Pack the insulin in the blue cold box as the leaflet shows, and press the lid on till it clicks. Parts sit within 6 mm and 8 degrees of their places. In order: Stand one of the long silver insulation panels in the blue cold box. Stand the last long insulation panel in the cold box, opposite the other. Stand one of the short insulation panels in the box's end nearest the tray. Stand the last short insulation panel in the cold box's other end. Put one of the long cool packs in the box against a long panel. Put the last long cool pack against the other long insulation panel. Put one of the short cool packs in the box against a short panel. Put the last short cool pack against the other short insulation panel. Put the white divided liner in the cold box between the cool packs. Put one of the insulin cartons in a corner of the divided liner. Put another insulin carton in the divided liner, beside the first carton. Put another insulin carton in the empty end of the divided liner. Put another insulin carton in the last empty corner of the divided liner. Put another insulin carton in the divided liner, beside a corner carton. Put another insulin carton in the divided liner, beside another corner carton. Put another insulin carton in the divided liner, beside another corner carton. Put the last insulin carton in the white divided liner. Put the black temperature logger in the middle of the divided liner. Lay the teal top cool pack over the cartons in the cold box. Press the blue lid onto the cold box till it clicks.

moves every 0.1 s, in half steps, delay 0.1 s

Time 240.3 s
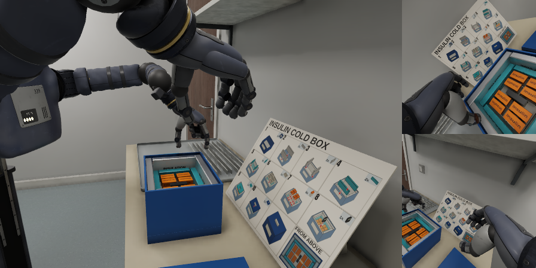C516 R502516339502588547585474546044t515517624i521576625m504576625r487576621l473579609e415513328 L495562438500600500401500514049t515497624i514410625m506457574r490460566l478461560e447511517

L506512578500538500500
L500516577500538500500
L493518577500536500500
L488520575500536500500e451512571
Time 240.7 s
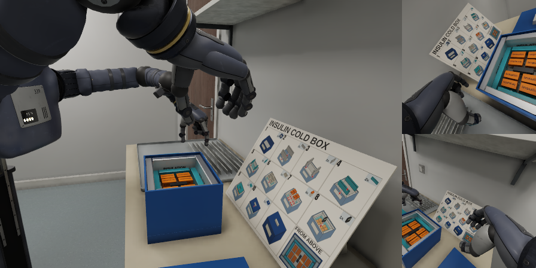C516 R503516339502588547585474546044t515517624i521576625m504576625r487576621l473579609e415513328 L496565456500600500409500541049t515497624i514410625m506457574r490460566l478461560e439515536

L482524573500538500500
L476524572500538500500
L470526572500536500500
L464528570500536500500
